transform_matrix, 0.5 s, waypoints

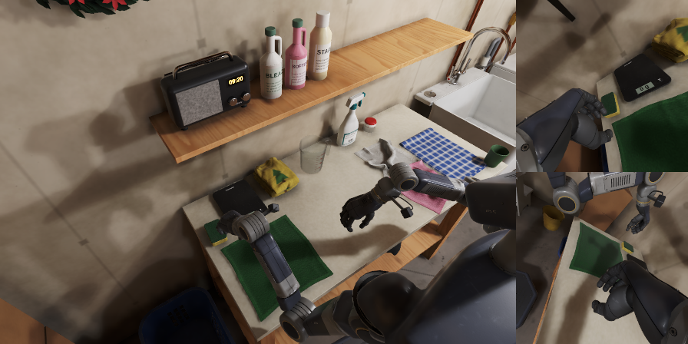R 385 -10 152, 0 0 -100, 26 96 0, 26, tips 15 26 124, 21 67 125, 4 67 125, -13 68 122, -28 70 109. L 547 366 153, 8 2 -100, -96 -25 -8, 30, tips 15 -24 125, 21 -69 125, 4 -70 126, -13 -70 121, -28 -72 110. Base. Camera -32 506 1055, 64 -26 -72, -42 -91 -5
right matrix: -0.965 0.262 -0.001 0.385 0.262 0.965 -0.004 -0.010 0.000 -0.004 -1.000 0.152; gripper: 0.026; thumb: 0.015 0.026 0.124; index: 0.021 0.067 0.125; middle: 0.004 0.067 0.125; ring: -0.013 0.068 0.122; little: -0.028 0.070 0.109
left matrix: 0.254 -0.964 0.083 0.547 -0.967 -0.253 0.018 0.366 0.004 -0.085 -0.996 0.153; gripper: 0.030; thumb: 0.015 -0.024 0.125; index: 0.021 -0.069 0.125; middle: 0.004 -0.070 0.126; ring: -0.013 -0.070 0.121; little: -0.028 -0.072 0.110
base: 0.000 0.000 0.000

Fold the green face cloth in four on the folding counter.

right matrix: -0.965 0.263 -0.001 0.385 0.263 0.965 -0.003 -0.009 0.000 -0.003 -1.000 0.153
left matrix: 0.253 -0.964 0.081 0.546 -0.968 -0.252 0.022 0.366 -0.001 -0.084 -0.996 0.152; middle: 0.004 -0.069 0.125; ring: -0.013 -0.071 0.121
base: -0.024 0.097 0.102
